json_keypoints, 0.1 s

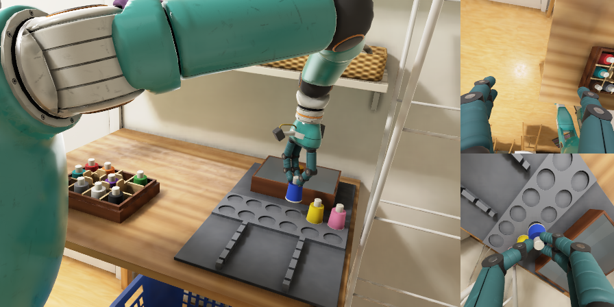R 514 -456 116, 2 2 -100, 77 64 3, 8, tips 0 -13 145, 12 12 146, -12 12 146. L 441 327 210, 0 0 -100, 0 -100 0, 126, tips 0 75 145, 12 -74 147, -12 -74 147. Base. Camera -318 -494 498, 90 22 -38, 27 -96 8
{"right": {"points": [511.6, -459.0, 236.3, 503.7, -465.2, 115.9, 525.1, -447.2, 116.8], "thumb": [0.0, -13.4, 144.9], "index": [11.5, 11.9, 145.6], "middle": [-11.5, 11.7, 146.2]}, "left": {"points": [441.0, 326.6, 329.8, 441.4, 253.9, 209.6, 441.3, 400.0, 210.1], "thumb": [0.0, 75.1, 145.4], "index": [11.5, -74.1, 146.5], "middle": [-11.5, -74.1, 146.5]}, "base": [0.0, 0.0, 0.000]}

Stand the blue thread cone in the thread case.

{"right": {"points": [506.4, -423.3, 264.3, 501.3, -427.1, 144.1, 516.6, -414.2, 144.7], "thumb": [0.0, -8.2, 142.8], "index": [11.5, 10.9, 144.6], "middle": [-11.5, 5.7, 143.9]}, "left": {"points": [441.2, 326.6, 329.6, 441.5, 254.0, 209.3, 441.4, 400.1, 209.8]}}
